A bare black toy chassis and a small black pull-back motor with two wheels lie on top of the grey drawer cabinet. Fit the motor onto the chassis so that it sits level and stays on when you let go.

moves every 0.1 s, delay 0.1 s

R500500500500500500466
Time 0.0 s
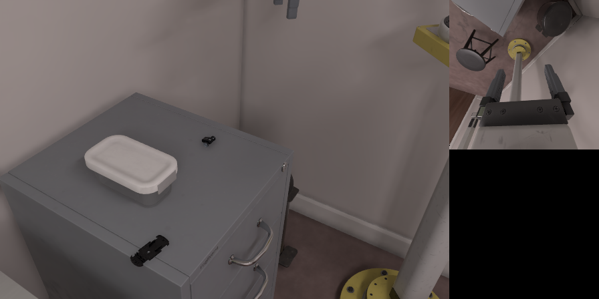C538 R527568453500600500478500597068

R496502494500499500500
R491506485499497501500
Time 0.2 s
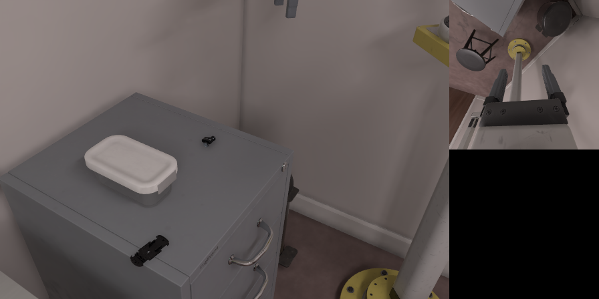C538 R527568452500600500478500597049

R483511474499494501500
R476514464499492501500
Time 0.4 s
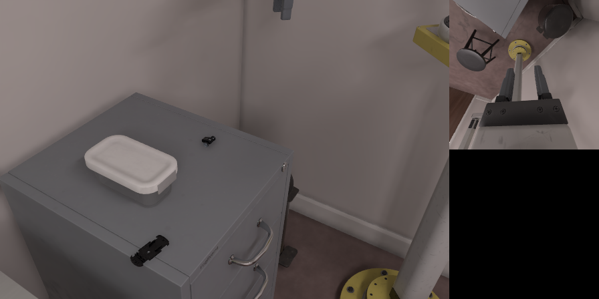C538 R523570447499600499473500596034

R472517458498491501500
R471518456498491502500
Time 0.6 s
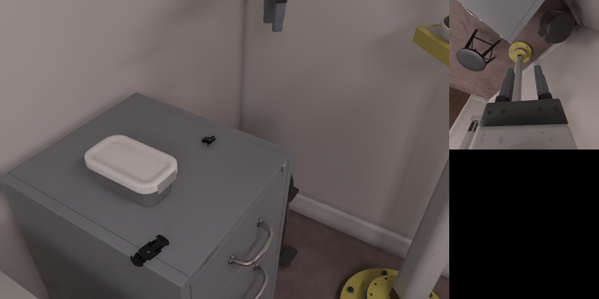C538 R518574438498600498467501594034

R472519456498491502500
R472519455498491502500
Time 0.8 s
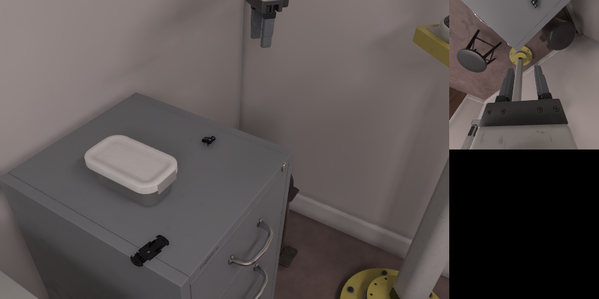C538 R513577431497600497463502593034

R472520456498491503500
R472520457498491503500
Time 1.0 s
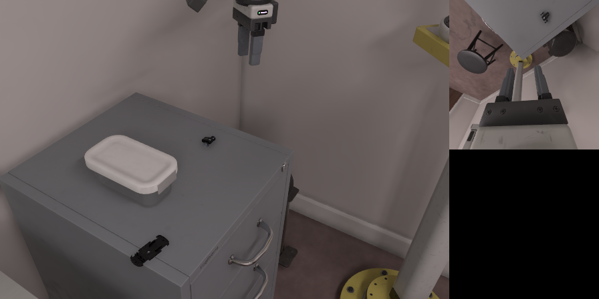C538 R508581421496600496457502590034

R472521457498491502500
R472521457498490502500
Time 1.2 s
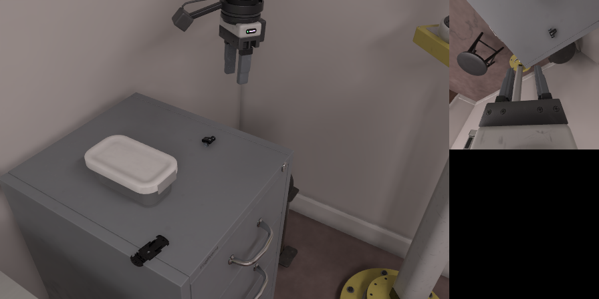C538 R502585412495600494451503587034

R472522457499490502500
R472523458499491503500
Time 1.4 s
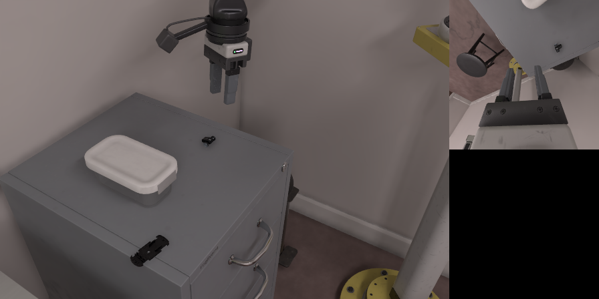C538 R495591401494600492443503582034

R473524458499492503500
R473524459498492503500
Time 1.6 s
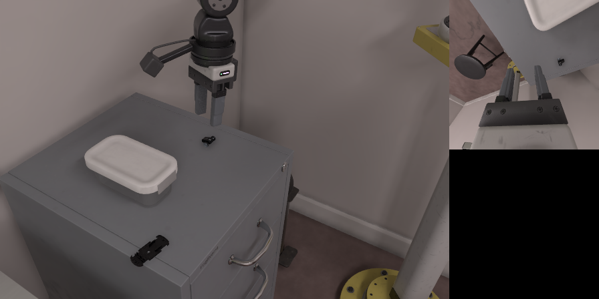C538 R491595394493599492439502579034

R473526459498491502500
R474528460499491502500
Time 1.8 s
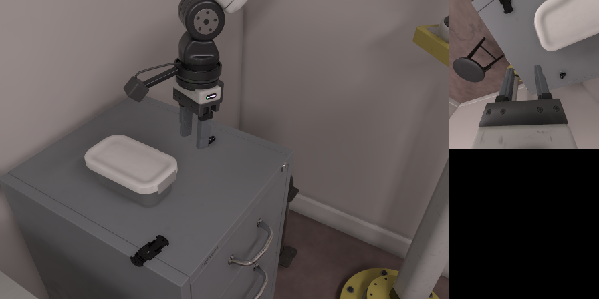C538 R484601383492599490433502574034

R475530461499492503500
R476532463499492503500
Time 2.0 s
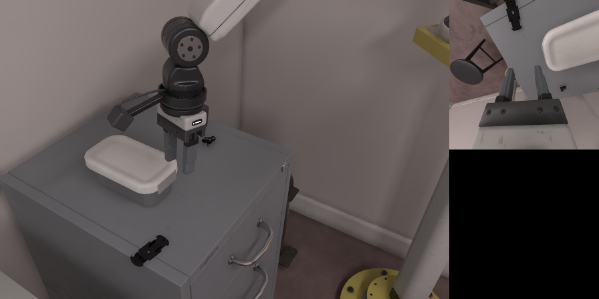C538 R479607375491599489429501570034

R479534468499493502500
R483534475499495502500
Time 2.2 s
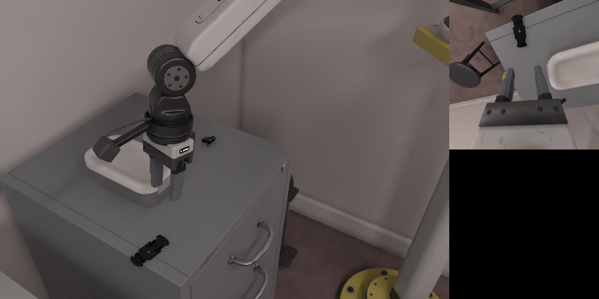C538 R474615368490599488425501566034

R489529483499497502500
R494522491
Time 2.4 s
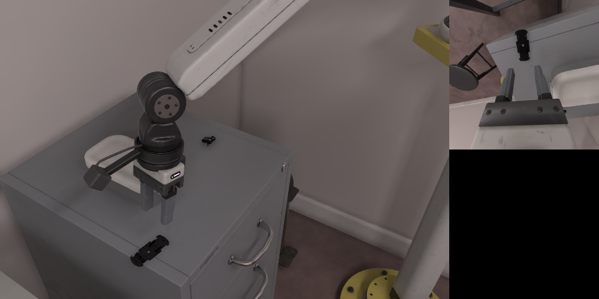C538 R472621364489599487423500564034

R497513497
hold
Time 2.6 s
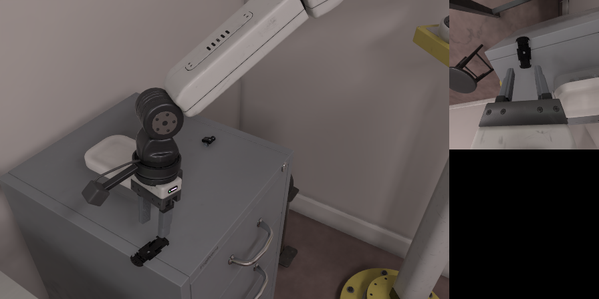C538 R471624363489599487423500564034

hold
hold
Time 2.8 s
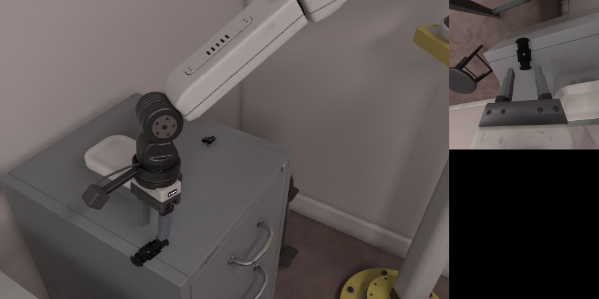C538 R471625363489598487423500564034

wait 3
R500505500
R500510500500502500500
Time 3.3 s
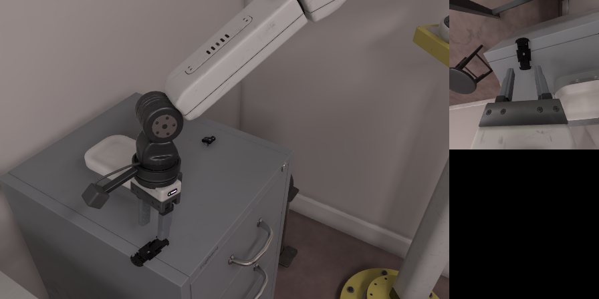C538 R471625363489598487423500564034

R499515500
R498518499
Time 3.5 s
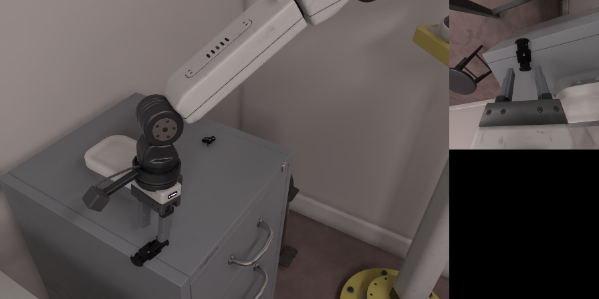C538 R471626363489598487424500565034

R498515498
R499511498
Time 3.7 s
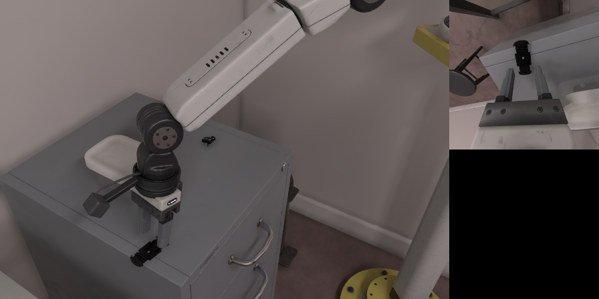C538 R471631363489598487425500566034

R499507499
R500506500
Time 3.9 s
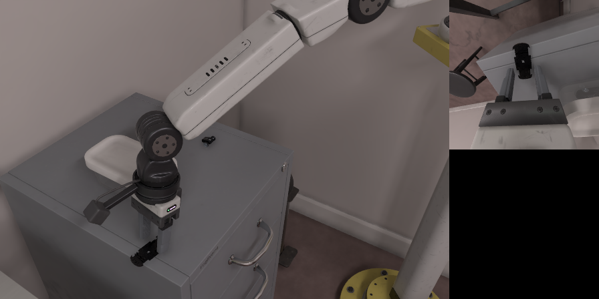C538 R470633363489598487425500566034

hold
hold
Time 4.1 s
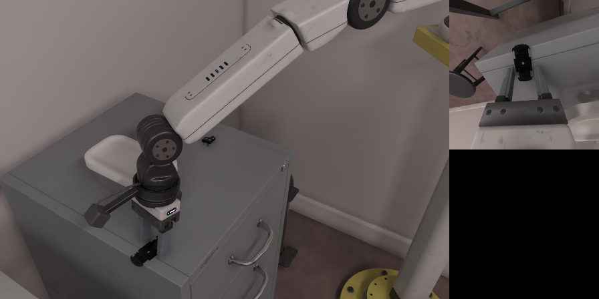C538 R470634363489598487425500566034

R500500500500500500480
hold
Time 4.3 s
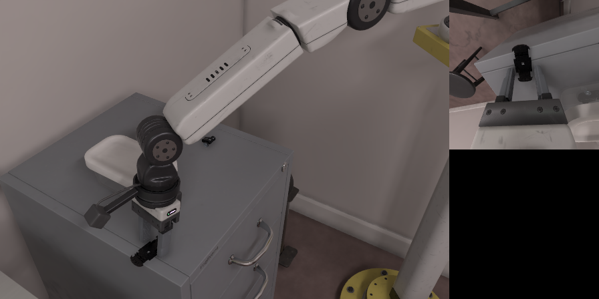C538 R470634363489598487425500566034

hold
R500500500500500500495
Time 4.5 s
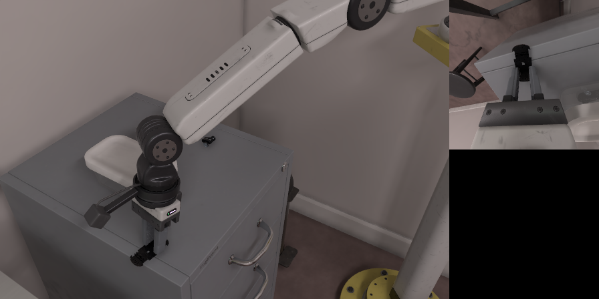C538 R470634363489598487425500566017

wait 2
R500495500
R501489500500502500500
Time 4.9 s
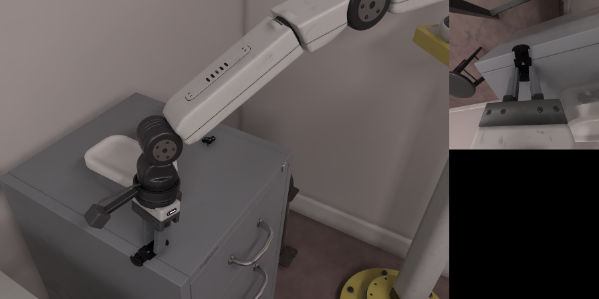C538 R470633363489598487425500566017

R507483504500508499500
R514481509501515498500
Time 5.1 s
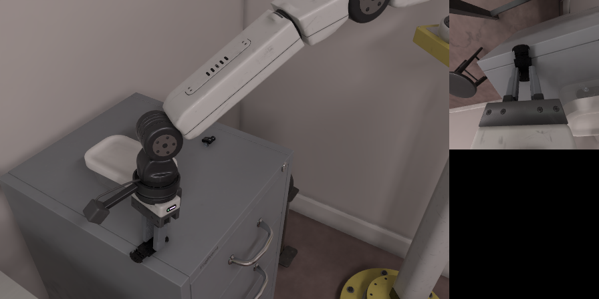C538 R471630363488599487428500569017

R521484513501521498500
R527491516501526498500
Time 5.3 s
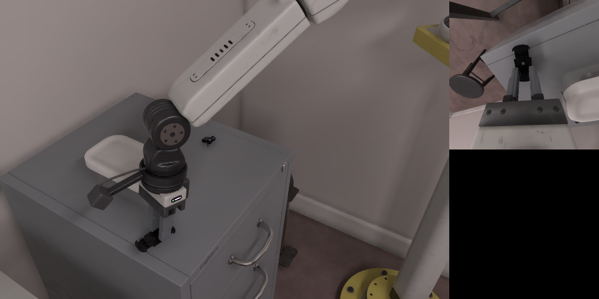C538 R474627365488599489435501576017

R530495518501530498500
R533497520501533499500
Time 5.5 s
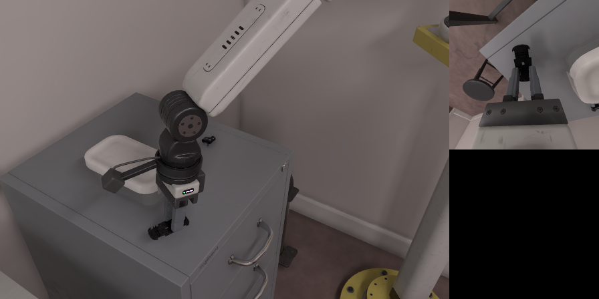C538 R482625370487599493457501590017

R535499521501536499500
R535501522501537499500
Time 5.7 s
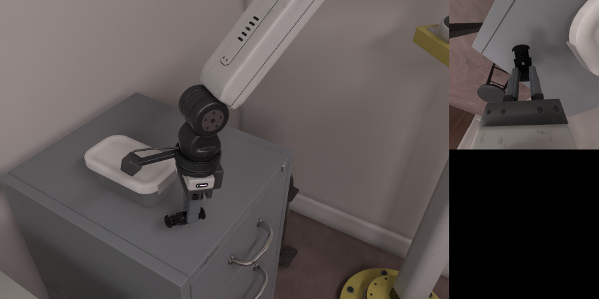C538 R489625374486599497481500598017

R534502521501536500500
R534503521501535501500
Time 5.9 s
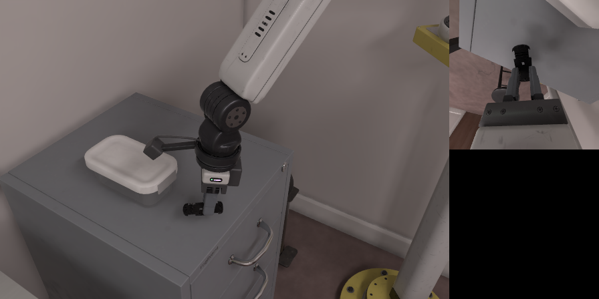C538 R496625379486599501506500600017

R532505520501533502500
R529509517501530502500
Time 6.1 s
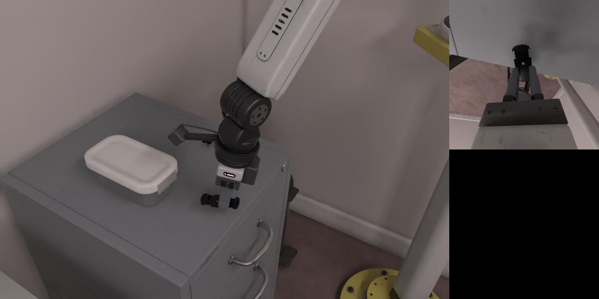C538 R501626382486599504524500597017

R524514514500525502500
R514516509500516501500
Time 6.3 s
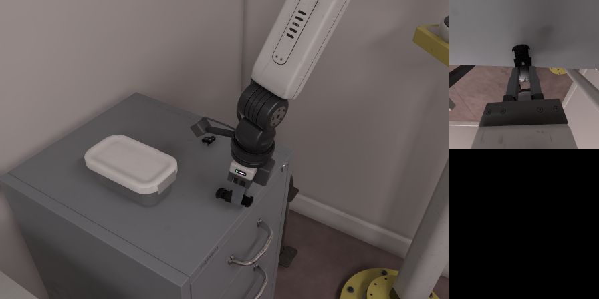C538 R508629386485599508547500588017

R506516504
R501511501500502500500
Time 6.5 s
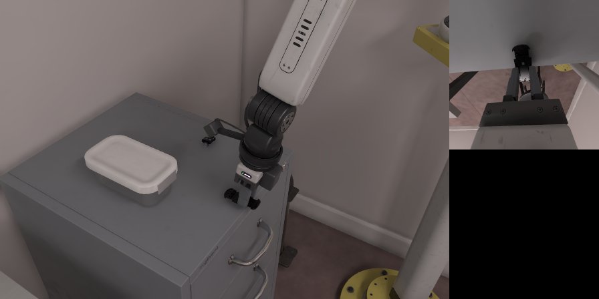C538 R509631387485599509552500586017

R500506500
hold
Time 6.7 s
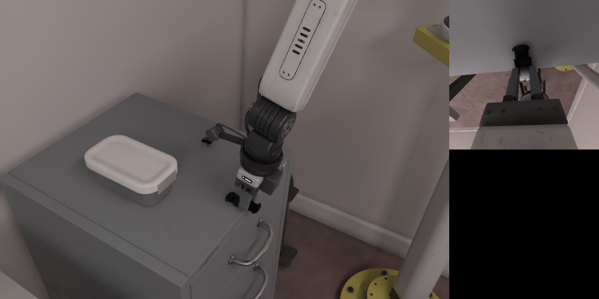C538 R509634387486599509552500585017

hold
hold
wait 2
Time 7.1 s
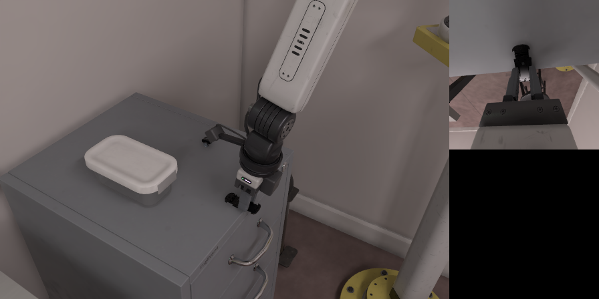C538 R509634387485599509552500585017

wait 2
R501500499
R502500499
hold
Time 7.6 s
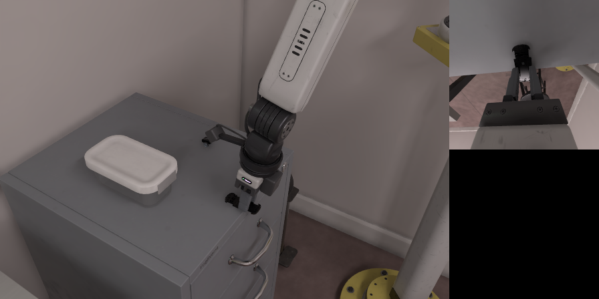C538 R510634387485599509552500585017

R501500500500500500516
hold
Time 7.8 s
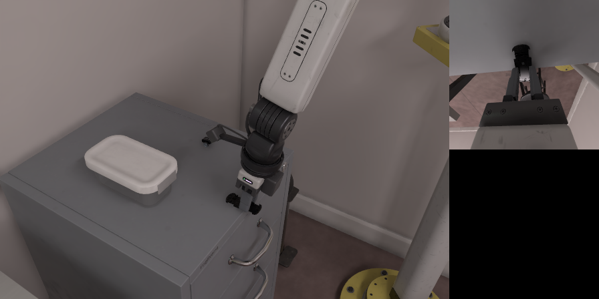C538 R510634387485599509552500585021

hold
hold
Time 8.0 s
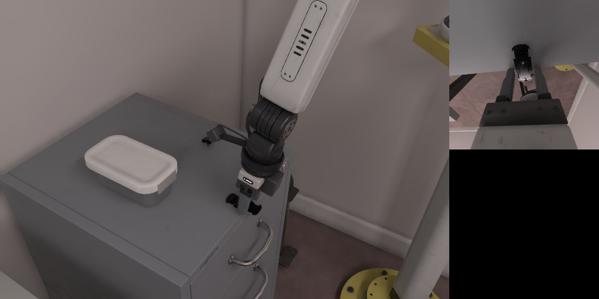C538 R510634387485599509552500585033

hold
R500495499
R500491501500499500500
R497488507500492498500
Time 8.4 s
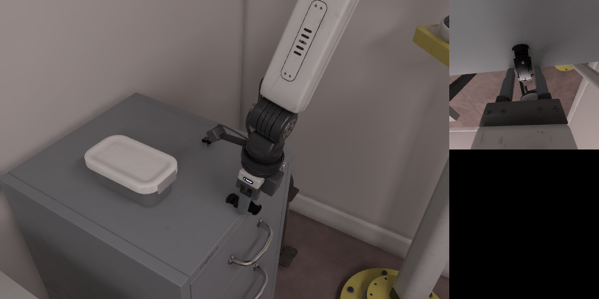C538 R510633387485599509552500585033

R493488516500485496500
R490490522500480495500
